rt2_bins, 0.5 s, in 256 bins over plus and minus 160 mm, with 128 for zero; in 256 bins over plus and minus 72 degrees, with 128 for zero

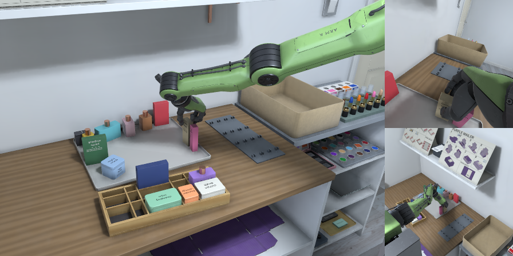R 303 -702 97, 0 -35 -94, -100 0 0, 32, tips 15 23 124, 24 70 126, 6 70 125, -10 40 66. Base. Camera 842 240 662, -45 -75 -48, -87 50 2

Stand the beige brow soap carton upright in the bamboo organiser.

0 128 128 126 128 128 128 170 128 128 128 128 128 128 128 128 128 128 128 128 128 128 128
